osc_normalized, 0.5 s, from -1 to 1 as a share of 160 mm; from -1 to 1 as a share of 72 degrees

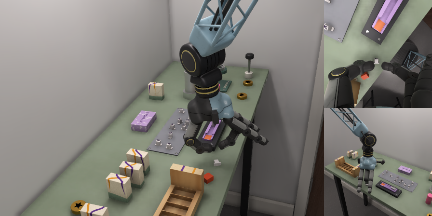R 558 -164 44, -12 -3 -99, -96 -25 13, 17, tips 0 -21 158, 30 125 157, 0 19 160, -30 125 157. Camera 563 624 606, 15 -87 -48, -99 -13 -7

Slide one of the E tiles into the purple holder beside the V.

[-0.016, 0.038, -0.027, 0.259, 0.058, -0.018, 0.81, 0.000, 0.008, -0.001, 0.000, 0.000, 0.000, 0.000, -0.007, 0.001, 0.000, 0.000, 0.000]
